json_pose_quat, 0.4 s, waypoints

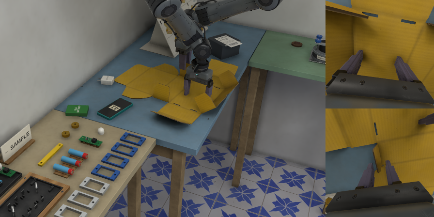R 430 -123 61, 0 -1 -100, -40 92 -1, 32. L 259 -57 15, 0 0 -100, 93 37 0, 85. Base. Camera -846 955 913, 67 -51 -54, -58 -81 4
{"right": {"position": [0.430, -0.123, 0.061], "rotation": [0.000, 0.204, -0.979, 0.004], "gripper": 0.032}, "left": {"position": [0.259, -0.057, 0.015], "rotation": [0.001, 0.561, 0.828, 0.000], "gripper": 0.085}, "base": [0.000, 0.000, 0.000]}

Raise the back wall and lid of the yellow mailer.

{"right": {"position": [0.428, -0.124, 0.061], "gripper": 0.026}, "left": {"position": [0.255, -0.055, 0.007], "rotation": [0.000, 0.567, 0.824, 0.000], "gripper": 0.086}}
